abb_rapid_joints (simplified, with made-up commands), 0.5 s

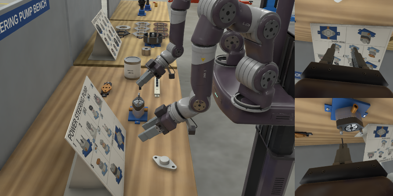R joints 10 16 45 118 -37 -49 1, 454 -157 144, 70 33 -64, -44 90 0, 1. L joints 24 10 48 124 -33 -51 -2, 414 246 149, 75 -13 -65, 17 99 0, 52. Torso joints 867. Base. Camera 392 1104 729, 2 -89 -46, -100 -3 2
T_ROB_R: MoveAbsJ [10.3,16.1,44.6,117.6,-36.7,-49.1,1.0], v10, fine, tool0;
T_ROB_R: g_MoveTo 0.9;
T_ROB_L: MoveAbsJ [24.5,10.0,48.1,124.2,-33.1,-51.3,-1.7], v10, fine, tool0;
T_ROB_L: g_MoveTo 51.7;
Set_torso [867.0];
Set_base [0.0,0.0,0.0];

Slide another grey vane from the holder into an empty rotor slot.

T_ROB_R: MoveAbsJ [1.2,23.7,46.3,109.7,-30.8,-50.2,-0.1], v150, fine, tool0;
T_ROB_R: g_MoveTo 0.0;
T_ROB_L: MoveAbsJ [24.6,9.9,48.1,124.3,-33.2,-51.4,-1.7], v10, fine, tool0;
Set_base [-0.1,0.0,0.0];
